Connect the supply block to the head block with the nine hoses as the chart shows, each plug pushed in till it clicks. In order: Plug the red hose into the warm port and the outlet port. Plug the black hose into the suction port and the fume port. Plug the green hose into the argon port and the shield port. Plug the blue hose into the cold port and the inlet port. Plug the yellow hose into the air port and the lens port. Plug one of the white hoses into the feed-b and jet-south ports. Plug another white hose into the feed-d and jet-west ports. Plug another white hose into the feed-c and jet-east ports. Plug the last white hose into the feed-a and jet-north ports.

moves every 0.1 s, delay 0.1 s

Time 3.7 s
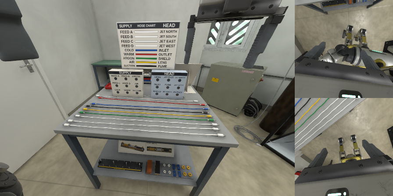C529 R539512315500600500591500458110e564475249 L461504283500600500591500458110e400484266 E525529

hold
E490504
E465515
E434528
E413537
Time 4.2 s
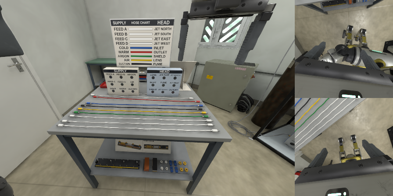C531 R533512317500600500594500465110e563474254 L457504280500600500593500464110e398484259 E521531

E413537
E436528
hold
hold
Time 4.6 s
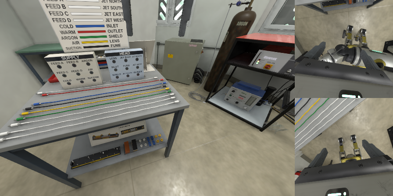C539 R503509324500600500600500497110e552472274 L444501264500600500600500497110e395481224 E502539

hold
hold
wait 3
B496500506
B488500520
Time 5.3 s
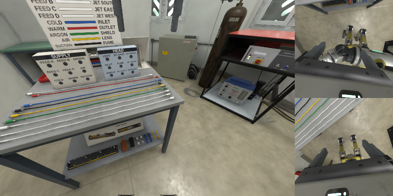C540 R501509324500600500600500500110e551471276 L443501263500600500600500500110e395481221 E500540

B477499538
B468498553
R499499498 B462498562
L500500498 B460498566
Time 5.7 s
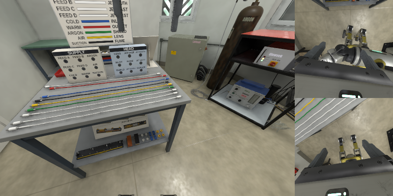C540 R501509324500600500600500500110e551471276 L443501263500600500600500500110e395481221 E500540

R499500500 B461498564
B466498556
B474499544
L501500502 B484499527
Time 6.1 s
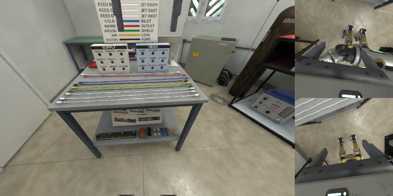C540 R500509324500600500600500500110e551471276 L443501262500600500600500500110e395481222 E500540

R501501502 B496500512
R502501502 L501500503 B509500512
R501501502 B523501527
L499500502 B535501545
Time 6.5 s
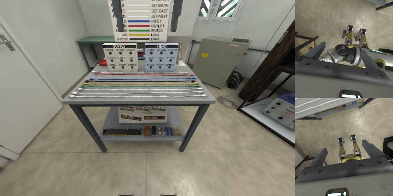C539 R501509324500600501600500500110e551471276 L443501263500600500600500500110e395481222 E500540

B544502558
B550503565
B551503567
B547503562
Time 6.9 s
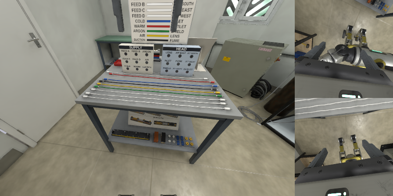C540 R501509324500600500600500500110e551471276 L443501263500600500600500500110e395481221 E500540

B539502553
L500500498 B529502539
B516501521
B508500502
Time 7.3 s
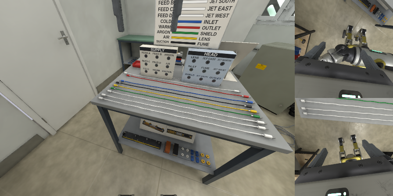C540 R501509324500600500600500500110e551471275 L443501263500600500600500500110e395481221 E500540

R501499498 B512499483
L501500500 B525499465
R502501504 L501501505 B540499450
B549498440
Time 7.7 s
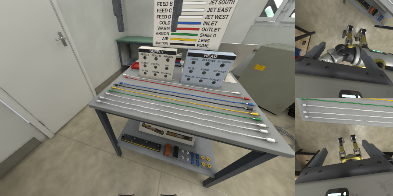C539 R501509324500600501600500500110e551471277 L443501263500600501600500500110e395481222 E500540

B553497435
B552497435
B547497442
B537498454
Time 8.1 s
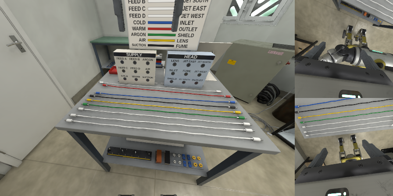C540 R501509324500600500600500500110e552471276 L443501263500600500600500500110e395481221 E500540

B524499469
B510500486
R498499497 L499499497
hold
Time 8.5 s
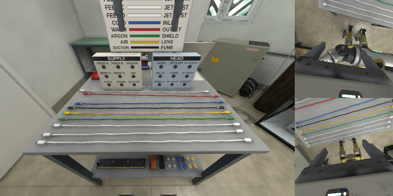C540 R501509324500600500600500500110e551471275 L443501263500600500600500500110e395481221 E500540

hold
hold
hold
hold
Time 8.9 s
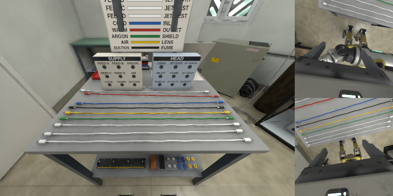C540 R501509324500600500600500500110e551471276 L443501263500600500600500500110e395481221 E500540

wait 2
L498500501501498499500
L495500503501497498500
L491500504502495497500e495506496
L489501505502494497500e494508494
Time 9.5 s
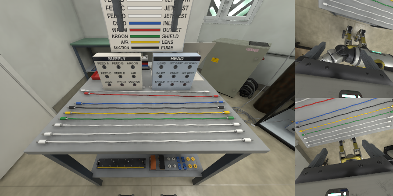C540 R501509324500600500600500500110e551471276 L442501263502600501600498502110e394482221 E500540

L487501506503492496500e493510493
L484502508504491494500e490513493
L481503510504490493500e489515493
L478504510503488493500e488517494
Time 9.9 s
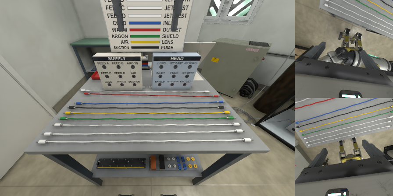C540 R501509324500600500600500500110e551471276 L436501266508600506599491513110e391486218 E500540

L476505511503487493500e487519494
L474508512503487492500e486521495
L473511514503487491500e485524496
L473513515503487490500e485527498
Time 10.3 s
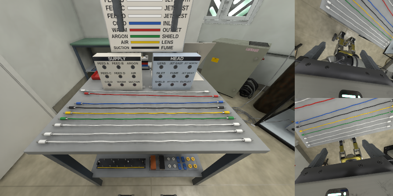C540 R501509324500600500600500500110e551471276 L426504271518598512593479530110e385494216 E500540

L473516516502486490500e486527500
L473519518500487490500e486528502
L475522520499487491500e487527506
L478525522499488491500
